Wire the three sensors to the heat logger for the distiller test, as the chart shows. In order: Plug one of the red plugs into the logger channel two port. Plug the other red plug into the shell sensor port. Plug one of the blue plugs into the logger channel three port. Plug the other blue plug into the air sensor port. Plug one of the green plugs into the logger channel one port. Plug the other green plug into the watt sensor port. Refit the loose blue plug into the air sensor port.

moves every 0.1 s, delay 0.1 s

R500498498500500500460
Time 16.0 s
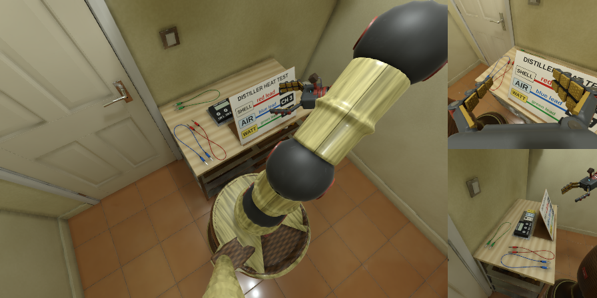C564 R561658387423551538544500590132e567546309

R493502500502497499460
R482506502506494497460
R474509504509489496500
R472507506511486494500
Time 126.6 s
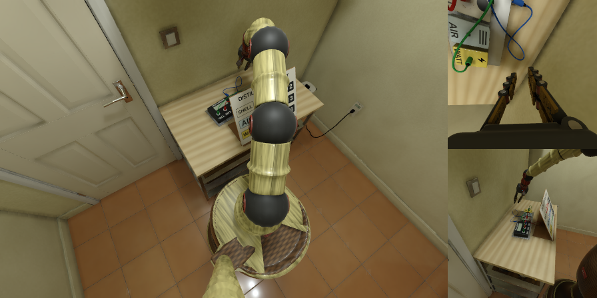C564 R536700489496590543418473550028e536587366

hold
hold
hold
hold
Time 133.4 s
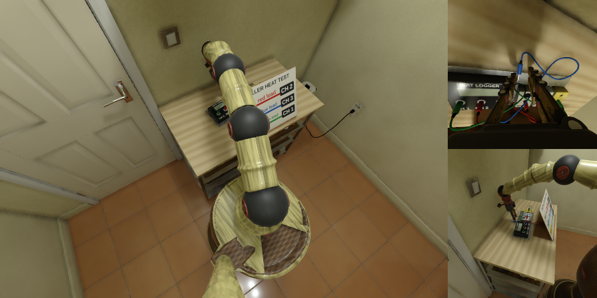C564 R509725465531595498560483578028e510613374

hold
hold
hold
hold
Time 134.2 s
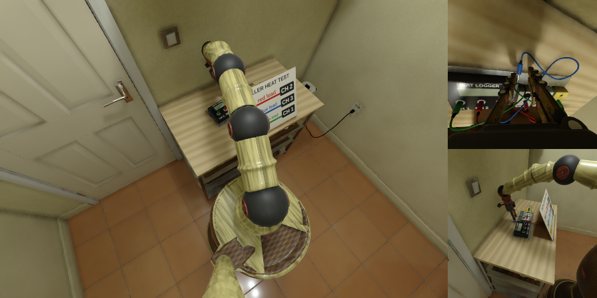C564 R509725465531595498560483578028e510613374

hold
hold
hold
hold
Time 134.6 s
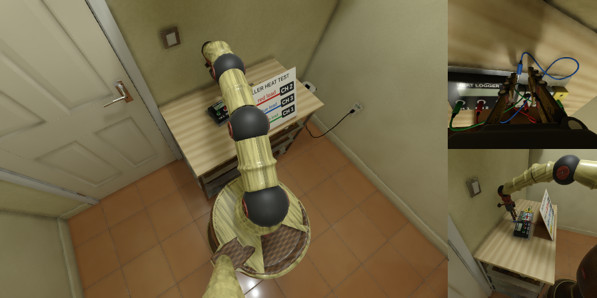C564 R509725465531595498560483578028e510613374

hold
hold
hold
hold
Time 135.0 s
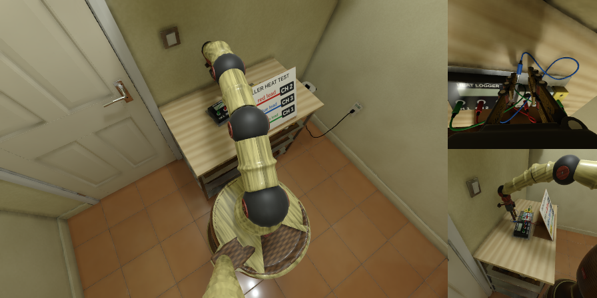C564 R509725465531595498560483578028e510613374

hold
hold
hold
hold
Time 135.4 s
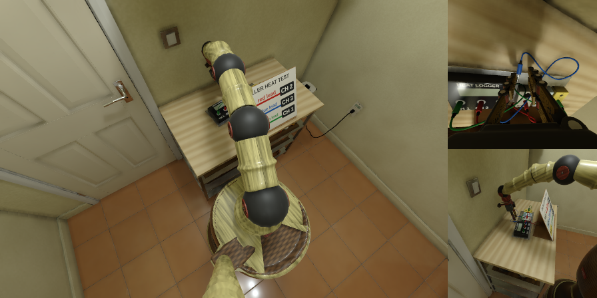C564 R509725465531595498560483578028e510613374

hold
hold
hold
hold
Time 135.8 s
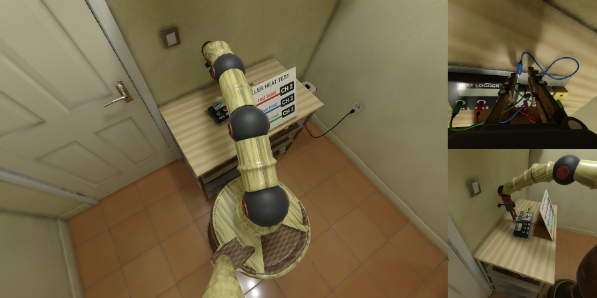C564 R509725465531595498560483578028e510613374

hold
hold
hold
hold
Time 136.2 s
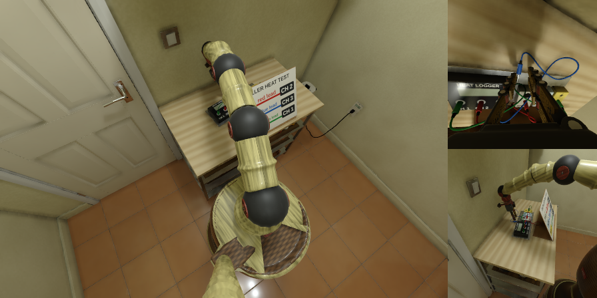C564 R509725465531595498560483578028e510613374

R499502496500500500505
R499507494
R500512495
R501514499
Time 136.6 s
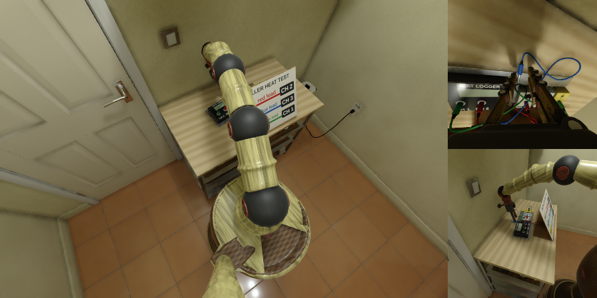C564 R509726465531595497560483578028e510613374

R502515501
R502514501
R502511500
R500506499
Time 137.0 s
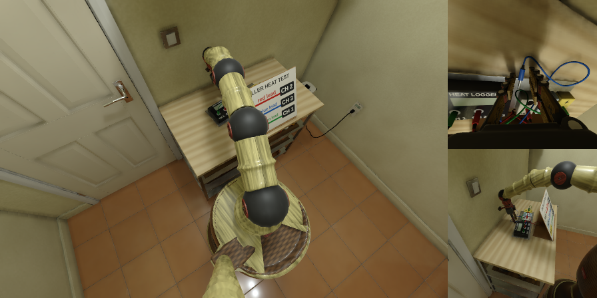C564 R510733465531595497560483578033e510619375

R500503498501500500467
hold
hold
hold
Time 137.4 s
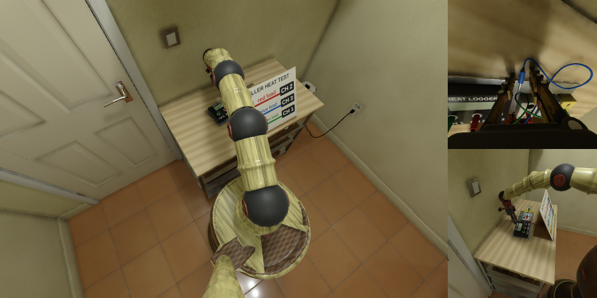C564 R510735466531595498560483578033e510620376

hold
hold
hold
hold
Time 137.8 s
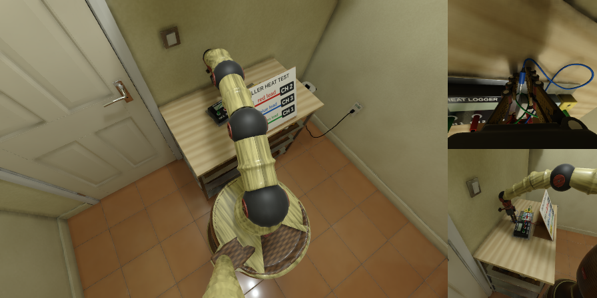C564 R510735465531595497560483578014e510620376

hold
hold
hold
hold
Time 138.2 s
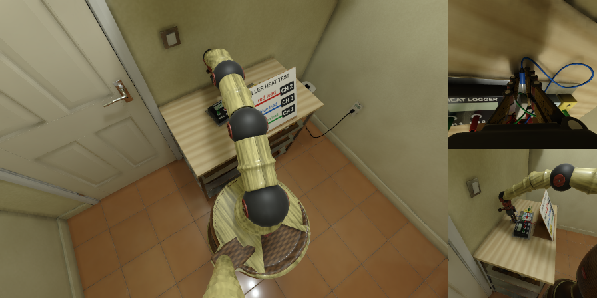C564 R510735465531595498560482578012e510620375

hold
hold
R500497498
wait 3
R499492500500497500500
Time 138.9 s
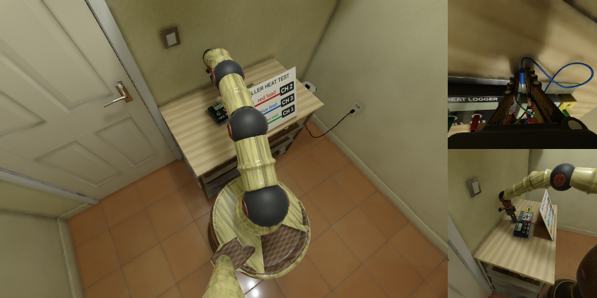C564 R510735465531595498560482578012e510620375

R497487502500494500500
R493486503500491500500
R491491502500489500500
R490495501500487500500
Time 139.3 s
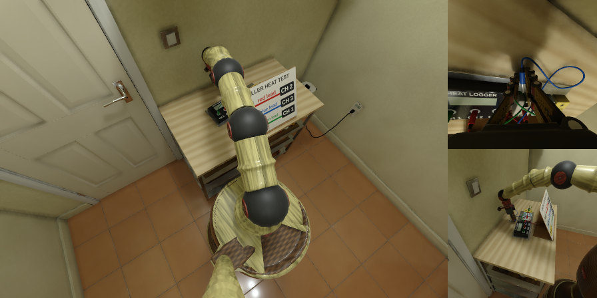C564 R508731467531595500552483583012e509618375

R489496501500487500500
R487497498500488500500
R484498495501489500500
R483499492501489500500
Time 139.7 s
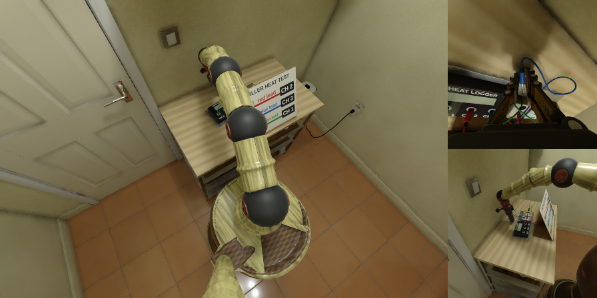C564 R503731467531595505537483591012e507615374

R482500491500489500500
R482502490500492501500
R483506487500495501500
R489507489500498500500
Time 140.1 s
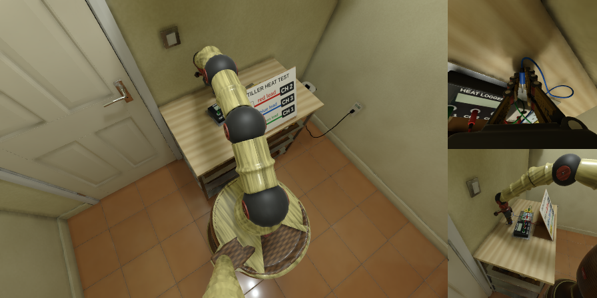C564 R496732464529595510525483595012e503612371

R494504494500499500515
hold
R500500499
hold
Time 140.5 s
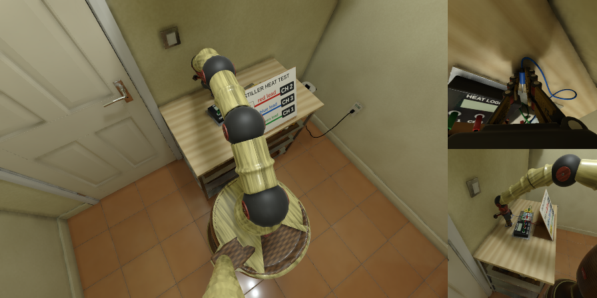C564 R494735462529595510524483595014e502612370

R500498498
hold
hold
hold
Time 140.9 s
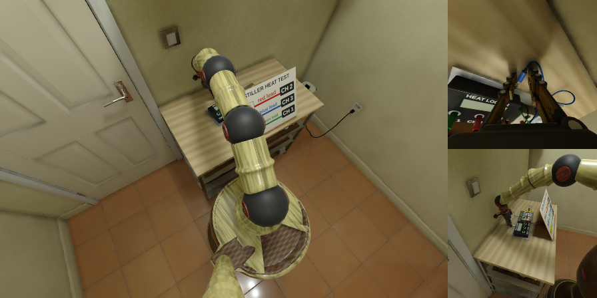C564 R494735462529595510524483595027e502612371

hold
hold
R500499499
R500500500500500500473
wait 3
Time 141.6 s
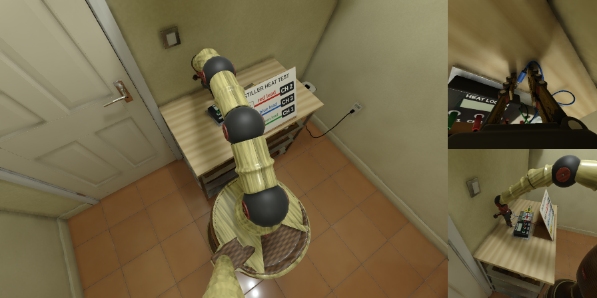C564 R494735463529595510524483596027e502613371

hold
R500500499
hold
hold
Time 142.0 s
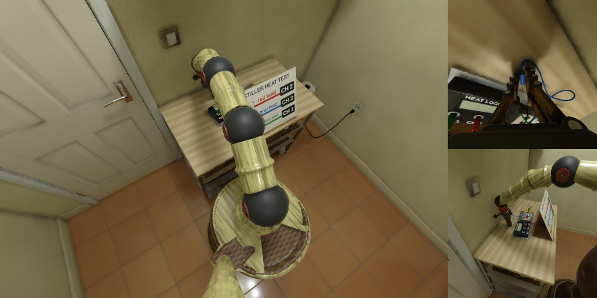C564 R494735463529595510524483596014e502613371

hold
hold
hold
hold
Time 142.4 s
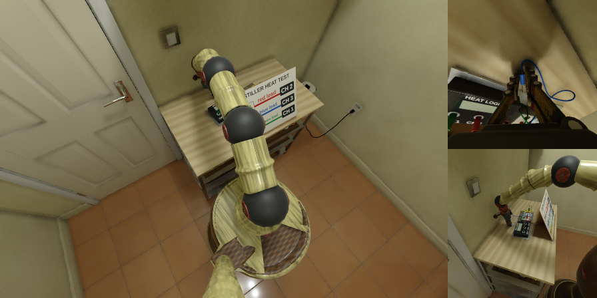C564 R494735463529595510524483596013e502613371

R500486498499499500500
R500475499498497501500
R500471501497493504500
R501479501494489505500
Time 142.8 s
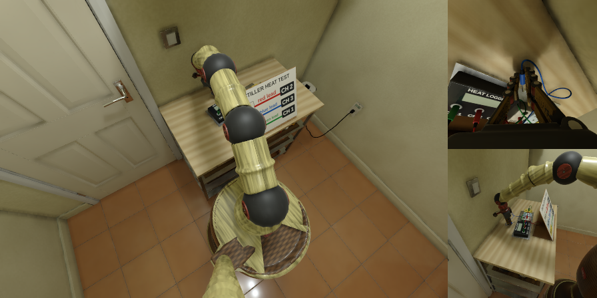C564 R494731463528595510522484596012e502610370

R503482503492485506500
R504480505492484507500
R507476504492484508500
R510473503492484508500
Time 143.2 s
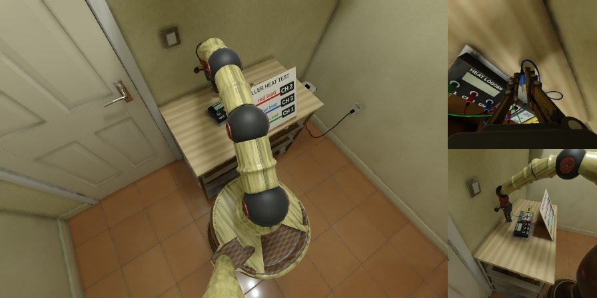C564 R495723465518598504502495600012e507606371

R513474502492484508500
R514475502493484509500
R515477501493484509500
R515477501494484510500
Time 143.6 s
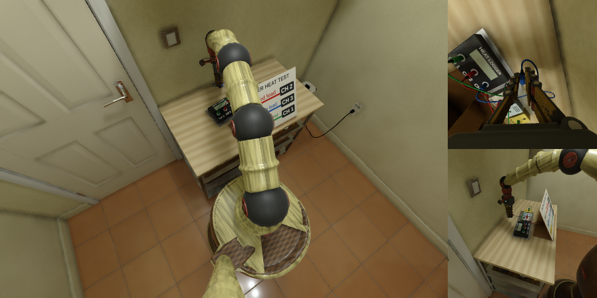C564 R499714466507600498483503598012e513603372

R515478501495484510500
R515480501496485511500
R514482500497485511500
R513484500498485511500
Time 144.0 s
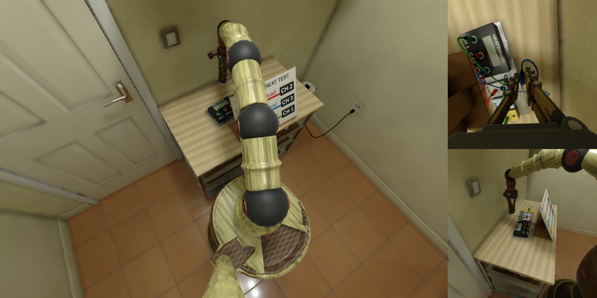C564 R506705467493599491458505591012e521602374

R511486501499487510500
R510486503499490508500
R507491501500495505500
R502496499500498502500
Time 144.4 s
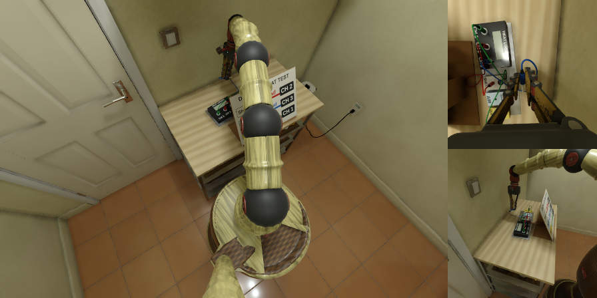C564 R510700468482598487443501582012e527603375

hold
R499497498
hold
hold
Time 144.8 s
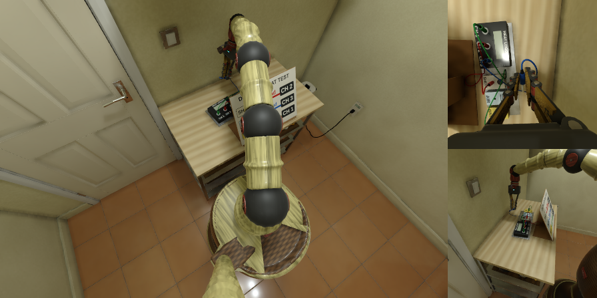C564 R510700468482597487443500582012e528604376

hold
R499498497 B500499500
hold
R498498497 B500498500
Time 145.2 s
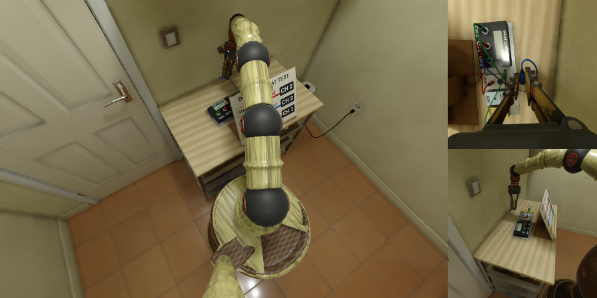C564 R510700468481597487443500582012e528604376

R498498497 B500497500
R497498496 B500497500
R497498496 B499497500
R496498495 B499496500
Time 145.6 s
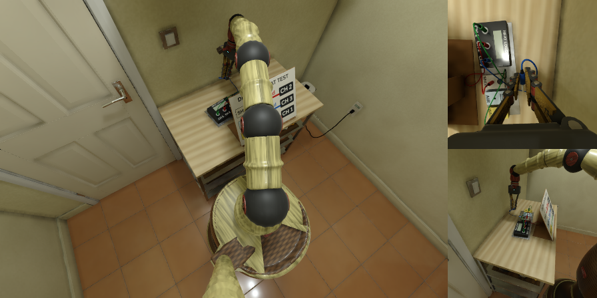C564 R509700468482597487443500582012e528603375

R495497495 B500495500
R496498495 B500495500
R495499496 B500495500
R495498495 B499494500
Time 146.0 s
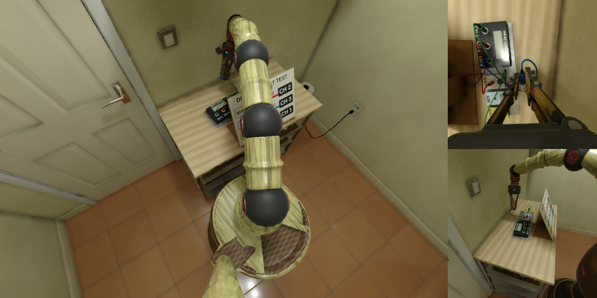C564 R508700467482597487443500582012e527602375

R495496495 B499494500
R495497494 B499493500
R494498494 B500493500
R493498494 B500492500
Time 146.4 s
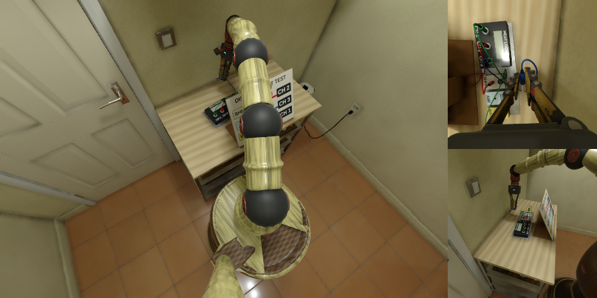C564 R505700466482597487443500582012e526600374

R493498494 B499492500
R492498493 B499491500
R493497493 B499491500
R492498493 B499491500
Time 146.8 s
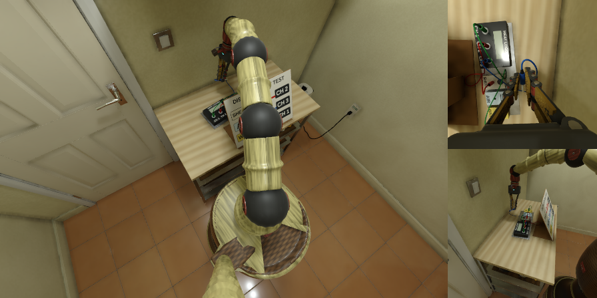C564 R503700464482597487443500582012e524598373

R491499493 B499490500
R490498493 B499489500
R491497493 B499489500
R491498492 B499489500
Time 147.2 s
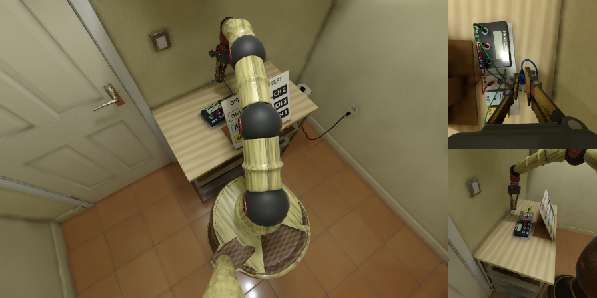C564 R499700462482597487443500582012e523597372

R490498491 B499489500
R489497492 B499488500
R490497492 B499487500
R489498491 B499487500
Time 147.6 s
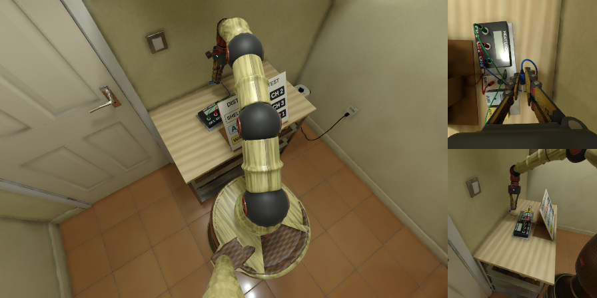C564 R496700460482597487443500582012e521594371

R489498491 B499487500
R488498491 B499487500
R488497491 B499486500
R488498491 B499486500
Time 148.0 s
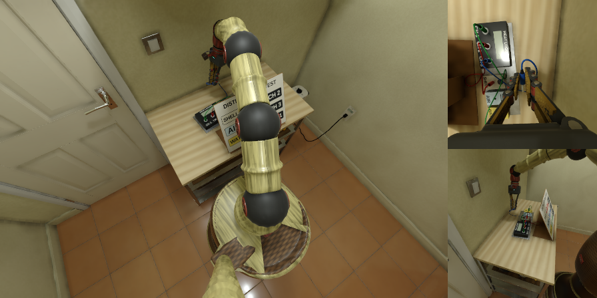C564 R491700457482597487443500582012e519592369

R488498491 B499485500
R488498490 B499485500
R487498490 B499485500
R487497490 B499485500
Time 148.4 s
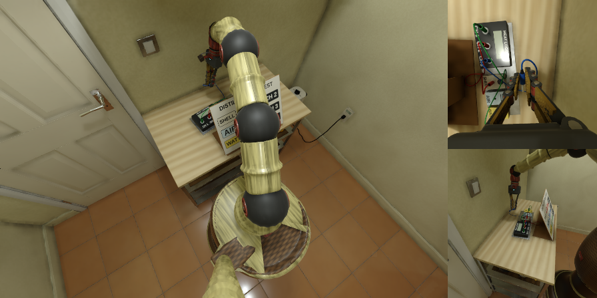C564 R486700453482597487443500582012e516590367

R486498490 B499484500
R486498490 B499483500
R486498490 B498483500
R486497490 B498483500
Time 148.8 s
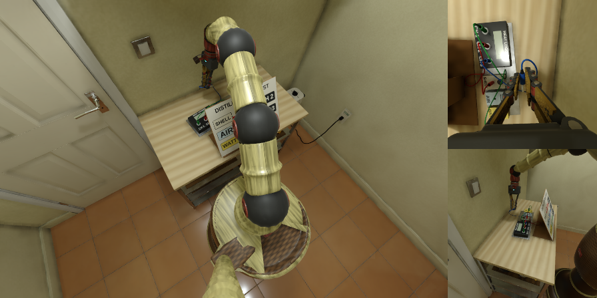C564 R481700450482597487443500582012e513588365

R486497489 B498483500
R485498489 B499483500
R485499489 B499483500
R485498489 B499483499
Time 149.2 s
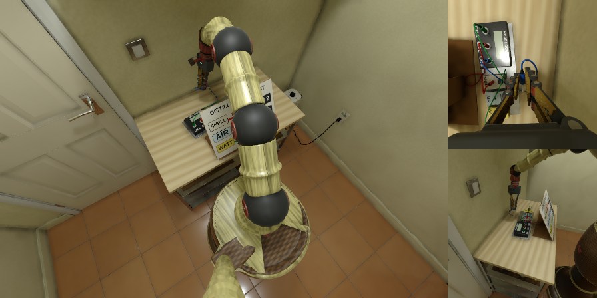C564 R475700447482597487443500582012e510586364

R485498489 B498482499
R485497489 B498482500
R485498489 B498482500
R485497489 B499482500
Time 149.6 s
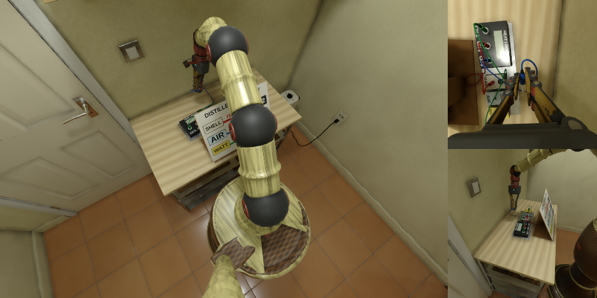C564 R469700443482597487443500582012e507584361

R484498488 B499481500
R484498489 B499481500
R484499488 B498481500
R484498488 B498481500
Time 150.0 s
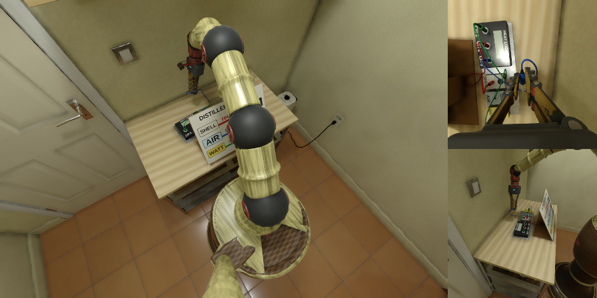C564 R462700439482597487443500582012e504583359

R484497488 B498481500
R484497489 B499481500
R484499489 B499481500
R484499489 B498481500
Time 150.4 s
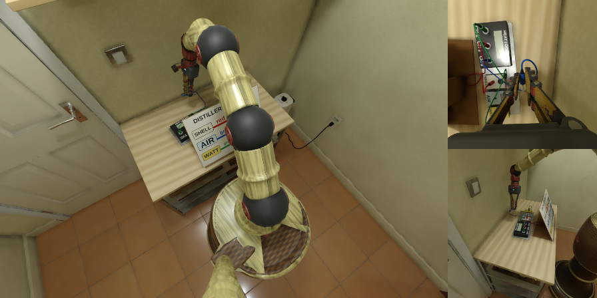C564 R456700435482597487443500582012e501582358

R484498488 B498481500
R484497488 B498480500
R484497488 B499480500
R484498489 B499480500
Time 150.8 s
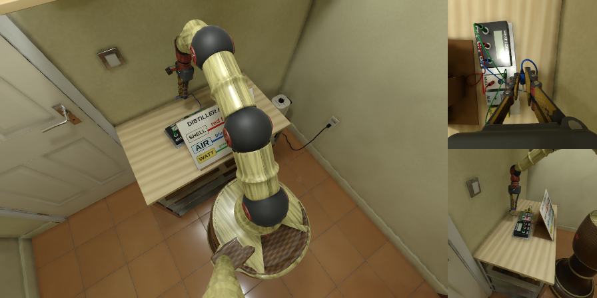C564 R450700432482597487443500582012e499580356

R484498489 B499481500
R484499489 B498481500
R484498488 B498481500
R484498488 B498480500
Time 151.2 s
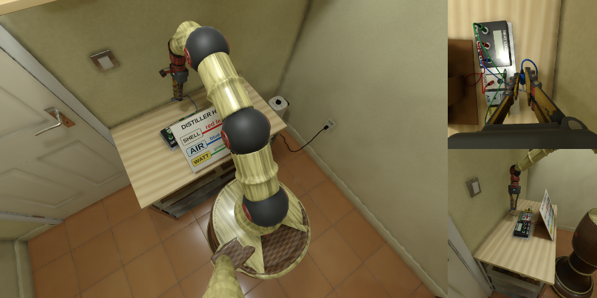C564 R443700427482597487443500582012e495580353

R485498489 B498480500
R485499489 B498481500
R484499489 B499481500
R484498489 B499481500
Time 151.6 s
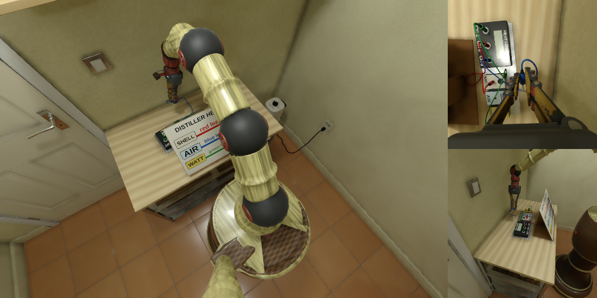C564 R436700423482597487443500582012e491579351

R485498489 B498481500
R485498489 B498481500
R485498489 B499481500
R485498490 B499481500
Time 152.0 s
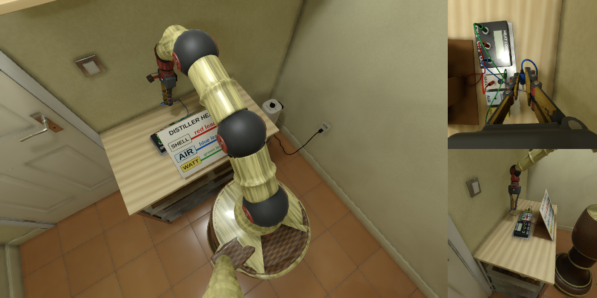C564 R430700419482597487443500582012e488579349

R485499490 B498481500
R486498489 B498482500
R486497489 B499482500
R486497489 B499482500
